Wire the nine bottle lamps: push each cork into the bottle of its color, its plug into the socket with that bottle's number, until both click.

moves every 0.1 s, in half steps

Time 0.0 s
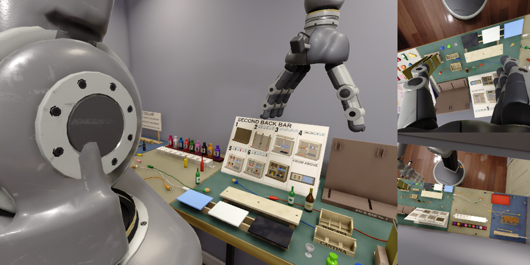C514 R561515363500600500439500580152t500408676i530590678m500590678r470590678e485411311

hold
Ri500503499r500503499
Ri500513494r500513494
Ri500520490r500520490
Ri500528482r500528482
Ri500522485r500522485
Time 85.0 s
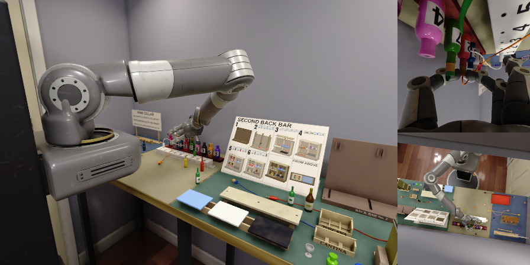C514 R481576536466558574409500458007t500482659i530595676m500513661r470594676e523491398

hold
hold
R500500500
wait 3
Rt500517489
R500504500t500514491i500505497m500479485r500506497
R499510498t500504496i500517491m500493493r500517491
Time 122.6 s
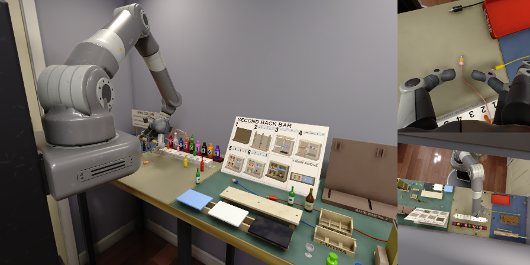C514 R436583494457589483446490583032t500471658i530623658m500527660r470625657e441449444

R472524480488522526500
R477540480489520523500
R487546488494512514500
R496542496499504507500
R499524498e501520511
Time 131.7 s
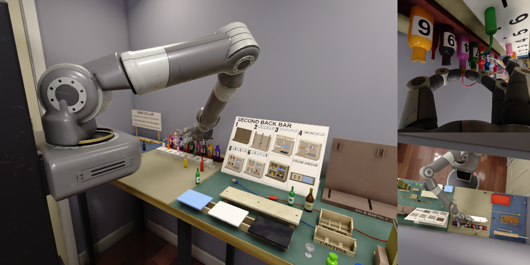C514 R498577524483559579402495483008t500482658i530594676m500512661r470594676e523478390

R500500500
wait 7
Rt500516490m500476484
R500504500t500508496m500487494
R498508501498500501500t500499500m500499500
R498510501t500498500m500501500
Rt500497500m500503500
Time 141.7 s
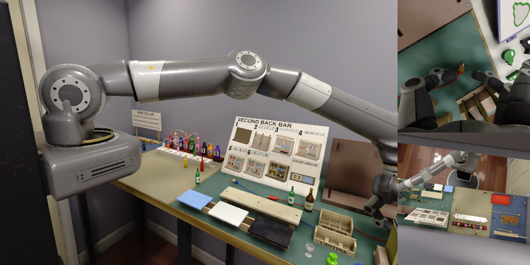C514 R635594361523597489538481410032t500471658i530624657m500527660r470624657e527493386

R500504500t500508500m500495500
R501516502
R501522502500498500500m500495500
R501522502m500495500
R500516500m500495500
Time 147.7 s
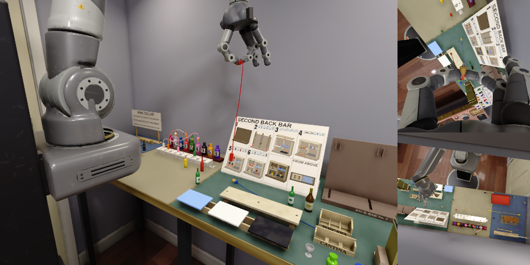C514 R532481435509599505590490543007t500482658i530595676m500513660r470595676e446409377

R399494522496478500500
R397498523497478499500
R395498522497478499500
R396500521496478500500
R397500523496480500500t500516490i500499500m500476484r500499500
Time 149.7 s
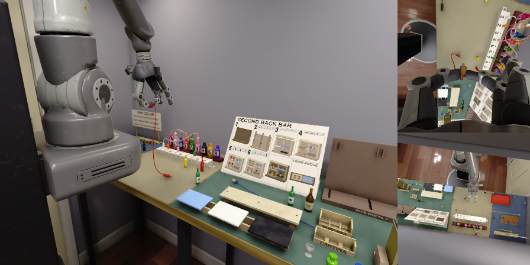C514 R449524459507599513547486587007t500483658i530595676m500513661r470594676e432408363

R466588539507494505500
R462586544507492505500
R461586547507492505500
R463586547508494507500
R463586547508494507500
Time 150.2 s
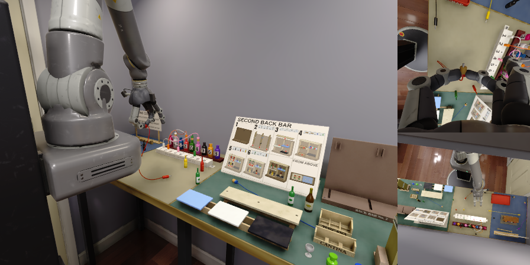C514 R438549472500598518542484589007t500483658i530595676m500513661r470594676e435410387

R465586547507494505500
R465586547505494506500
R469586545505494506500
R474586542506494504500
R478582536506494504500
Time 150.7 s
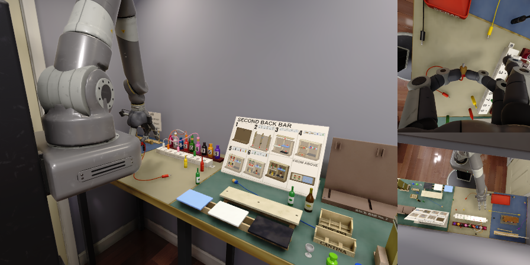C514 R429573484495598521537482591007t500483658i530595676m500513661r470594676e437421413

R481578530504496504500
R487572527504498504500
R490568525504498503500
R491556522504496503500
R493546517
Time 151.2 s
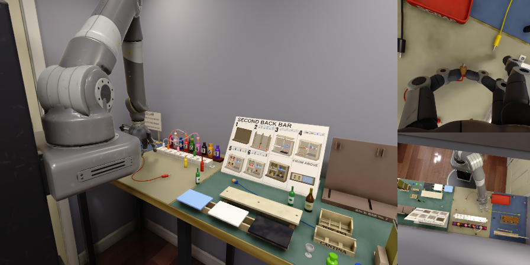C514 R425591490491597523535481592007t500483658i530595676m500513661r470594676e439434431

R496536511
R496532506503500501500m500476484
R497526504t500512493i500498501m500481488r500498501
R500520500t500509495i500496501m500486492r500496502
R500512500t500508495i500497501m500488493r500498501
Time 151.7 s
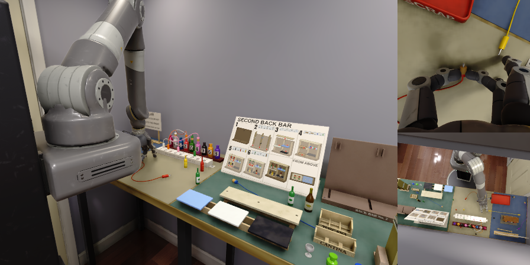C514 R424598492491597524535480592007t500483658i530593677m500513661r470593677e439440437

Ri500499500
Ri500502499m500487492r500502499
Rt500509495m500486492
Rt500508496i500502499m500488493
hold
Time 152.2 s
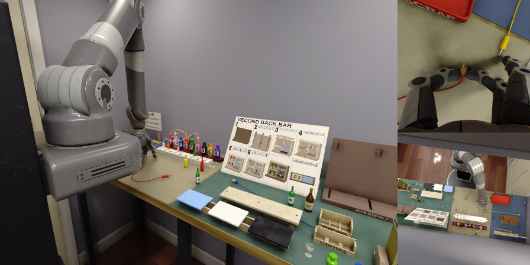C514 R424599492491597524535480592007t500483658i530593677m500513661r470593677e439441437

Rt500506497m500491495
Rt500502499m500497499
Rt500499500i500499500m500501500
Rt500498500m500502500
Rt500496500m500504500
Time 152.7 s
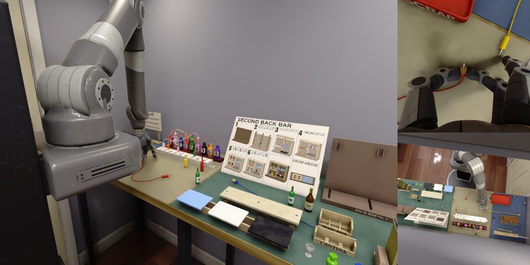C514 R424599492491597524535480592010t500482658i530593677m500515661r470593677e439441437

Rt500495500m500504500
hold
Rt500499500i500511495m500502500r500512494
Ri500515493m500501499r500518490
Ri500516492r500519489
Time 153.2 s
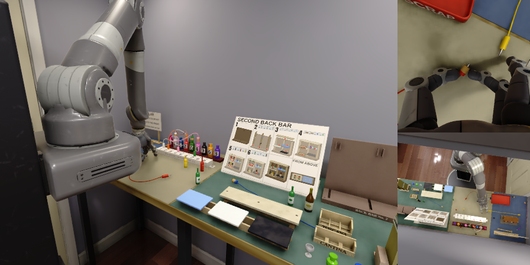C514 R424599492491597524535480592017t500478658i530603672m500519661r470606670e439441437

R500500500499498503500i500515491r500517489
R502500499500498509500t500501500i500514490r500513491
R504500500504496516500i500513491r500510493
R504498500504496521500i500510492r500506495
R506498499503496523500i500506495
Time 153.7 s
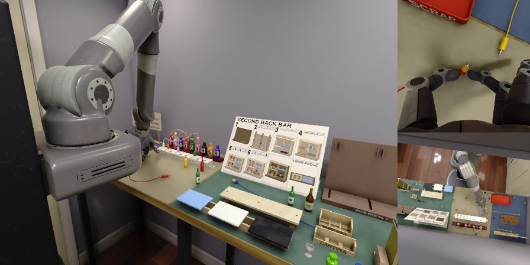C514 R424599492479594525534483592016t500479658i530622659m500519660r470623659e455443437

R506498499504496525500r500502498
R506500499505496527500
R503502501505496529500i500503497
R501502502506496530500
R499500503507496532500e625586450
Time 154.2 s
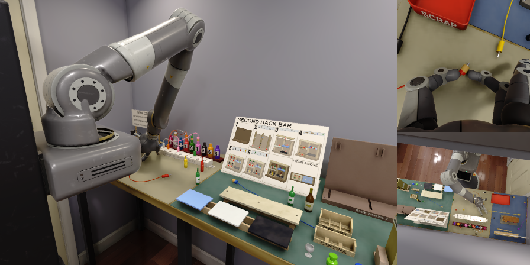C514 R425599492455585528534488593016t500479658i530619662m500519660r470624657e489457429

R502498504505496524500i500503497
R501498502502498513500
Ri500503497
Ri500506494
hold
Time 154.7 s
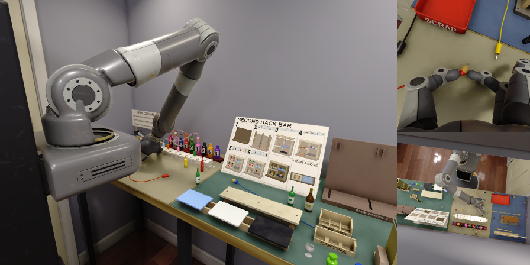C514 R425598492448581528534489593016t500479658i530618663m500519660r470624657e500466424

Rt500497500m500502500
R499484498500502500500t500492500m500508500
R499464498
R500460500500512500500
R497468499500526500500
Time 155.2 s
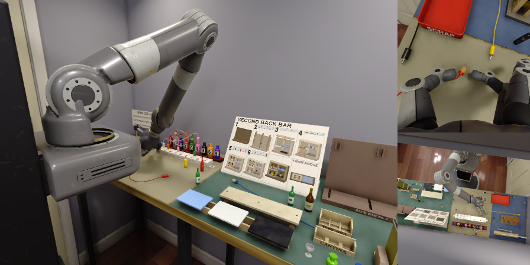C514 R425591492450580532541489591031t500472658i530619662m500526660r470624657e498461421

R496482500500534500500
R496498500500534500500t500499500
R497508499500534500500
R499510498500536500500
R497508499500536500500
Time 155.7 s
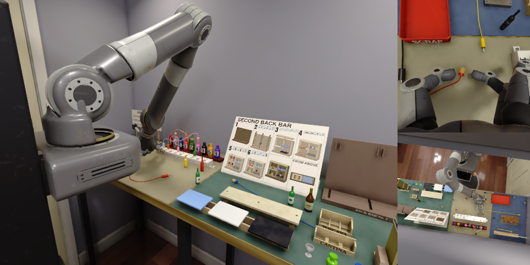C514 R424592492463581547569490572032t500471658i530619662m500527660r470624657e494456422

R497508499502532499500
R497510499502526499500
R499508498500518500500
R499504498500508500500
hold
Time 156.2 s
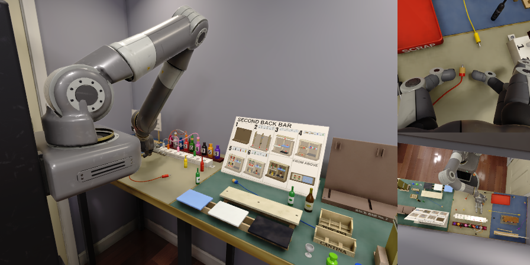C514 R424593492472580553580489558032t500471658i530619662m500527660r470624657e491457426

hold
R500514500499502498500t500503500m500497500
R500526500499504498500t500506500m500495500
R501526502t500505500m500495500
R500520500t500504500m500495500
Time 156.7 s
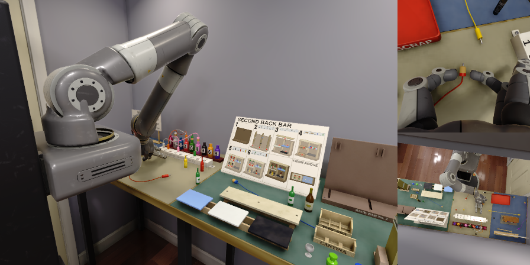C514 R424598492474581553581489557023t500475658i530619662m500522660r470624657e491461428

R500512500t500503500m500495500
R500504500m500495500
Rt500502501m500495500
Rt500503501m500495500
Rm500495500
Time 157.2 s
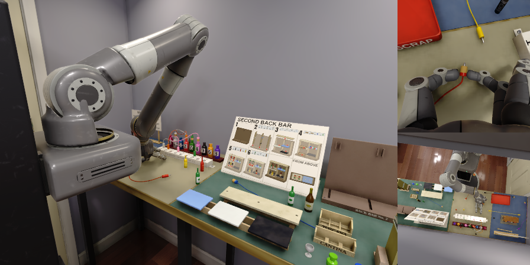C514 R423599492474581553581489557013t500479658i530619662m500515660r470624657e492462429

Rt500504500m500495500
Rt500504500m500495500
Rt500501499m500496498
Rt500506496i500503498m500487491r500495504
Rt500512493i500499501m500479485r500493506
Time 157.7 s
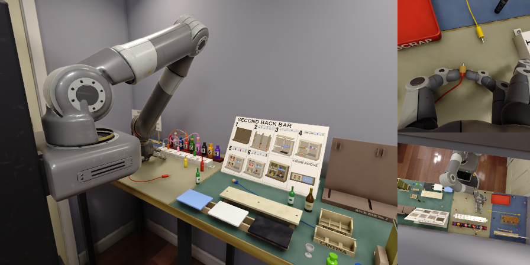C514 R424599492474581553581489557008t500481657i530620661m500512660r470622659e492462429

Rt500514492i500495504m500477484r500492506
Rt500515492i500492506m500476484r500492506
R501500502i500492506m500475484r500492506
R500484500t500516492i500493505r500492506
R498464501498498501500i500493504r500492506
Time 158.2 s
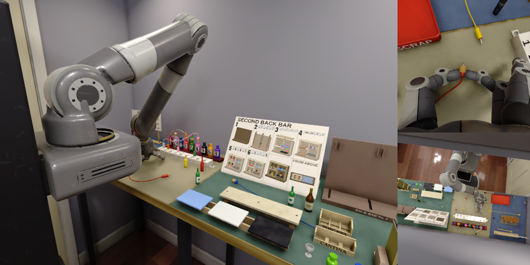C514 R424597492474581553581489557008t500481658i530610669m500512661r470614666e491460429

R491446504495490498500t500514492i500495503m500477484r500492505
R481438507493480495500t500510494i500494504m500482488r500492505
R475444513489472492500t500507496i500492504m500486491r500492505
R471454514488468490500t500509495i500494503m500484490r500492505
R471458514488466490500t500511494i500499501m500481488r500492505
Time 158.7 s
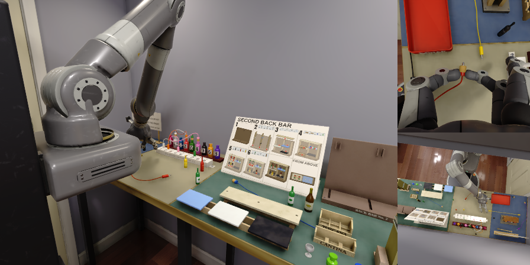C514 R418582495469586539565489575008t500481658i530600674m500512661r470602673e473441425

R471460514489466488500t500508496i500497501m500486491r500491504
R471460514489466488500t500508495i500498501m500485490r500494503
R470460515491466487500t500507496i500501499m500486491
R472460516491468487500t500509495i500499500m500484489r500498501
R471460514492468484500t500508496m500486491r500498501
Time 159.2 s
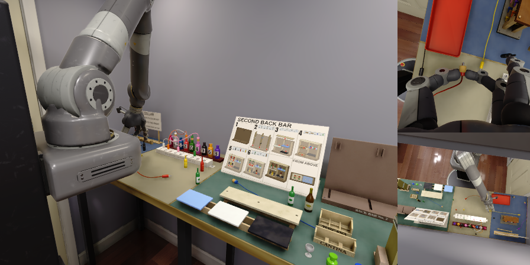C514 R410571499470593522537490593008t500481658i530599675m500512661r470595676e451431424

R471462513494466483500t500507496m500487492
R471462513495466485500t500508495i500497501m500485490r500499500
R473462513495468485500t500510494i500497501m500482488
R471462514496466484500t500509495i500497501m500483489
R470462515498466483500t500507496i500497501m500487492
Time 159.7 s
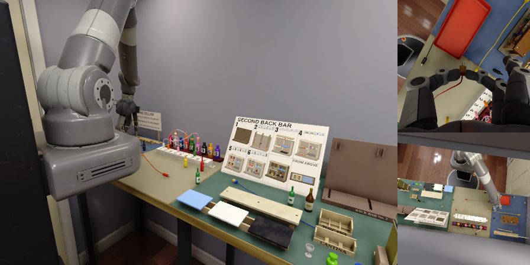C514 R402561502480598509503491600008t500481658i530594676m500512661r470594677e439428424

R471462514499468485500i500499500m500486491
R475464513501468484500t500509495m500484489
R480468514501466484500t500511494i500501500m500481487r500501500
R490476516503466483500t500508496i500499500m500486491r500499500
R503484519504468485500i500500501m500485490
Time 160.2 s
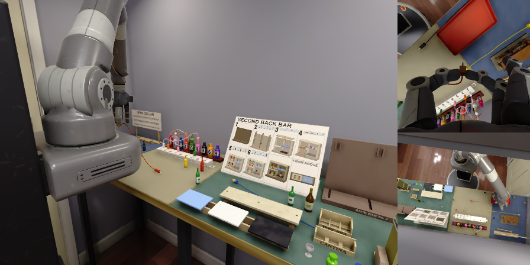C514 R397552506493600506470492595008t500481658i530593677m500512661r470593677e431429425

R515492521504468485500t500510494i500499500m500482488r500499500
R528498524505468484500t500512494i500501500m500480487r500501500
R535506525506466486500t500513493m500478485
R539508525509466487500t500515492m500476483r500501500
R541508524509468487500t500515491m500475482
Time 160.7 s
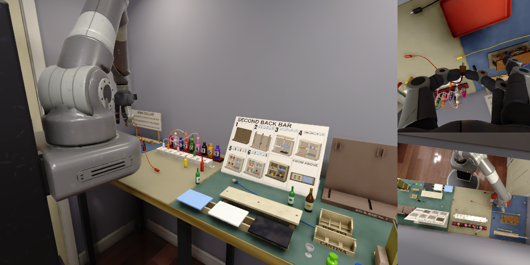C514 R406553513504599512440493580008t500481658i530594677m500512661r470594677e431430427

R541506524509468487500t500517490m500473481
R542508526512466487500
R542508526512466489500
R539506525512468489500
R541508524512468489500
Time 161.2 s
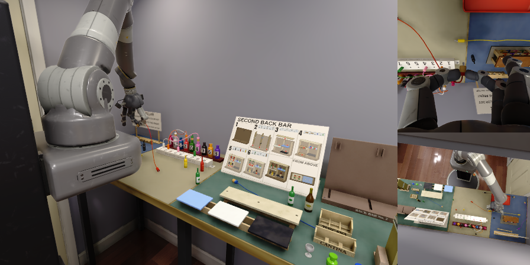C514 R418555521509597524417494556007t500482658i530594677m500512661r470594677e434431427

R539508525513466491500t500515491m500475482
R541508524514466493500m500474482
R541506524516468492500t500516491m500473481
R541506524516468492500
R541508524515466495500t500515491m500475482
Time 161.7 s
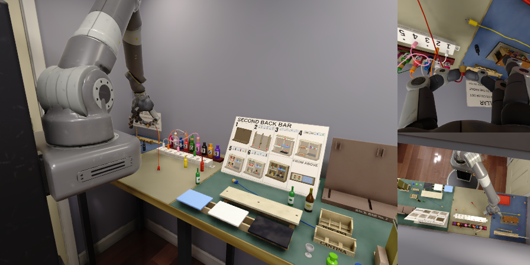C514 R429557528506592540403495526007t500482658i530594677m500512661r470594677e441430427

R542508526516466496500m500474482
R544508525517468498500t500516490m500473480
R541508524517468498500
R541508524517468498500
R544508525518468500500
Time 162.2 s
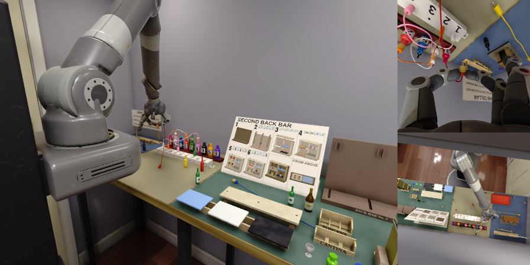C514 R440559535494584553400497494007t500482658i530594677m500512661r470594677e456434427

R544508525522470500500
R544508525525472501500
R539508525528474502500
R542510526530478505500t500517490m500473482
R540514527530478505500
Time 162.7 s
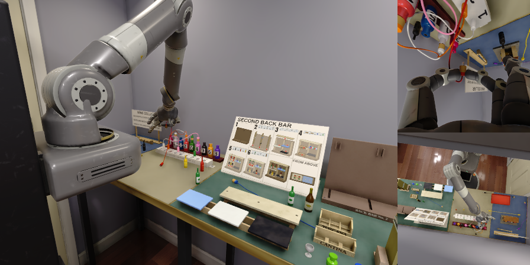C514 R451562543477569569405500469007t500482658i530594677m500512661r470594677e479444425

R538516530530480505500
R525526537525484505500
R511534539518488504500
R497536535511494504500
R493530526
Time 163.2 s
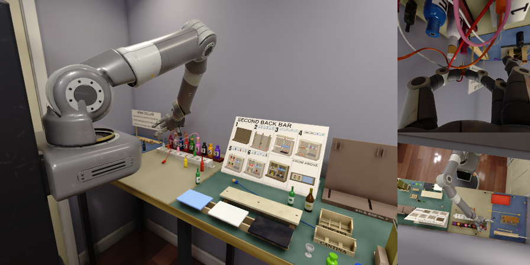C514 R455569553467556576409503458007t500482659i530594677m500512662r470594677e497466426

R493516513500500500500
Rt500515492i500499500m500476485r500499500
Rt500511494i500496501m500482489r500496501
Rt500509495i500497501m500485491r500497501
Ri500499500r500500501
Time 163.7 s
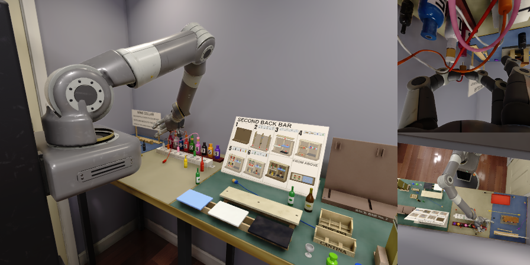C514 R454570554467556576409503458007t500482659i530591677m500512662r470591677e497468428

R501502502i500502499r500502500
R503510501498500501500
R504516503496500502500
R504514503
R500508500i500502500r500501499
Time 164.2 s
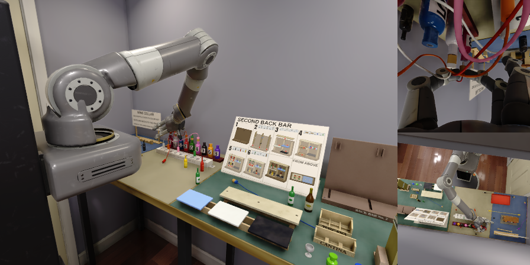C514 R455573554466557575409502458007t500482659i530593677m500512662r470593677e499472428

R497506499
R498506501
R500508500
hold
R500506500t500511494m500482489
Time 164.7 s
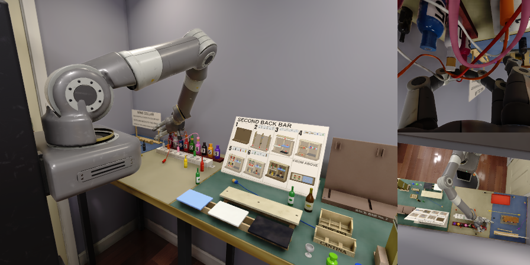C514 R455574554466557575409502458007t500482659i530595677m500512662r470594676e498472428

Rt500513493m500480487r500501500
Rt500514492m500477485
Rt500516491m500475483
R502504499t500518489m500472480
hold
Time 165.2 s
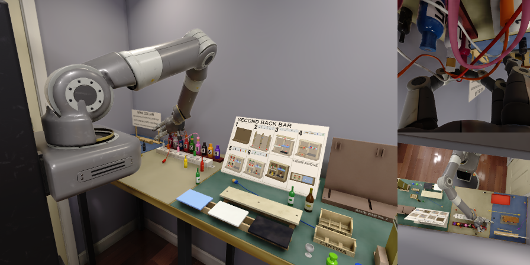C514 R455574554466557575409502458007t500482659i530595677m500512662r470595676e498473429

R502510499
R501514497
R501516497
R502516499
R502514499
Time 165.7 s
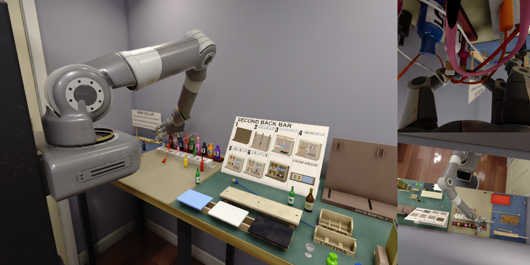C514 R455576554466557575409502458007t500482659i530595677m500512662r470595676e498473429

hold
hold
hold
R501502502500500500500
hold
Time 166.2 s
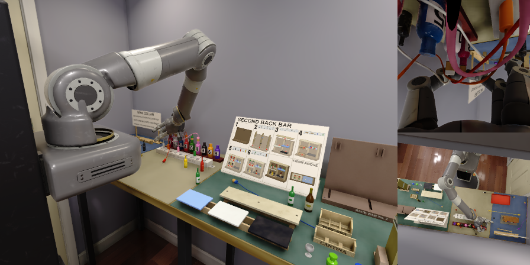C514 R455576554466557575409502458007t500482659i530595677m500512662r470595676e498473429

hold
hold
R500500500
hold
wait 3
R500504500t500513491i500506496m500479485r500506497
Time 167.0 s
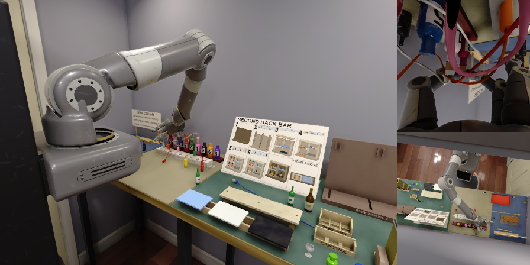C514 R455576554466557575409502458007t500482659i530595677m500512662r470595676e498472429

R502510499498500501500t500503497i500517491m500494494r500517491
Rt500495500i500527483m500507498r500522486
Rt500494500i500522485m500510498r500518488
Rt500494500i500514488m500511500r500513490
Rt500495500i500505495m500506501r500510492
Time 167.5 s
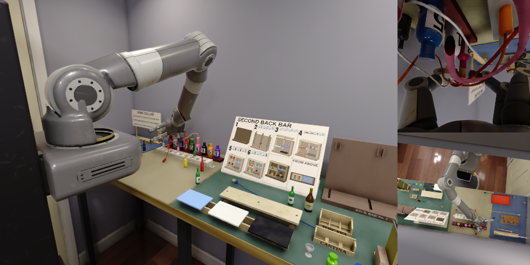C514 R455577554466557575409502458021t500477658i530620661m500521660r470619661e499474429

Rt500496499i500505496
Rm500499500
Rm500499500
Ri500504496
Rt500499501i500503497
